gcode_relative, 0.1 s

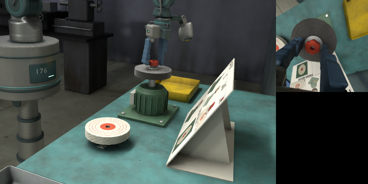R 694 183 221, 1 0 -100, 40 92 0, 55. Camera 1328 -778 489, -57 75 -33, 78 62 5

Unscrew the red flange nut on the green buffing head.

G91 G1 X3.5 Y-4.7 Z-0.8 A0.2 B-0.2 C-12.5 S55.0
